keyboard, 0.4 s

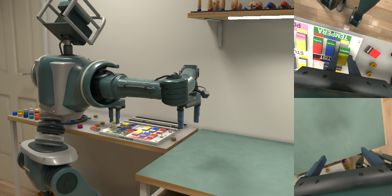R 176 352 1258, 1 100 0, -63 0 -77, 110. L -171 448 1630, 0 100 0, -87 0 49, 29. Base. Camera 514, 0 19 98, 100 -1 0

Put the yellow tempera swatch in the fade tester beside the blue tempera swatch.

L> d2 f13 s1 e1 x9
